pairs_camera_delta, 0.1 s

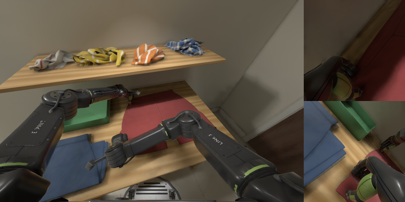R -172 261 567, 6 67 74, -43 -65 63, 42, tips 14 14 125, 20 71 126, 4 71 126, -12 70 122, -28 70 109. L -163 -1 820, 1 69 72, -9 72 -69, 41, tips 15 -19 124, 21 -75 126, 4 -74 125, -12 -70 122, -27 -72 109. Base. Head 0 46. Camera 605, 0 -70 -72

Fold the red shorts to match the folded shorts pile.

R: position x=-1 y=+0 z=+4 rotation rx=+0.1 ry=+0.0 rz=+0.0 grip=-11 thumb thumb_x=+1 thumb_y=+6 thumb_z=+0 index index_x=+1 index_y=-6 index_z=+0 middle middle_x=+0 middle_y=-6 middle_z=+0 ring ring_x=+0 ring_y=-5 ring_z=+0 little little_x=+0 little_y=-5 little_z=+0 | L: position x=-2 y=+7 z=+1 rotation rx=-0.7 ry=-0.2 rz=+0.2 grip=-9 thumb thumb_x=+0 thumb_y=-5 thumb_z=+0 index index_x=+0 index_y=+6 index_z=+0 middle middle_x=+0 middle_y=+4 middle_z=+0 ring ring_x=+0 ring_y=+5 ring_z=+0 little little_x=+0 little_y=+5 little_z=+0 | base forward=+0 left=+0 turn_left=+0.0
